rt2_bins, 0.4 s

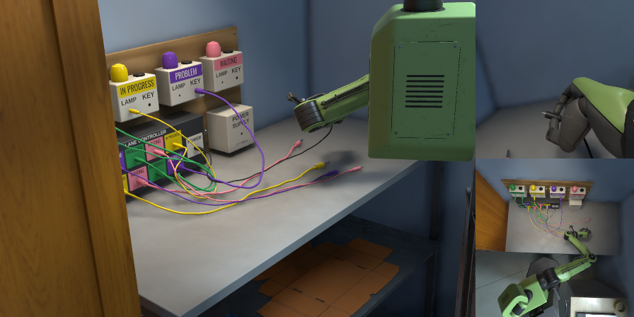R 271 -642 936, 25 -74 -62, -76 -55 35, 1, tips 18 34 106, 19 56 108, 6 44 65, -10 42 57. Base. Camera 99 1000 1455, 25 -90 -36, -97 -24 -6

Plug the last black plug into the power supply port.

0 192 131 109 175 124 144 254 128 130 127 128 127 128 128 129 128 128 128 127 128 128 128
